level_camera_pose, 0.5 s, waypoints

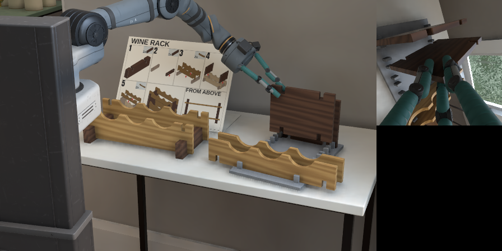R 268 604 1831, 71 59 -39, 68 -71 16, 20. Base. Camera 786, -1 36 93, 100 1 0
R567651708571559461568429516020 B500500500

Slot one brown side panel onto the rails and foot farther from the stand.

R564646703571558460568429517000 B500501500
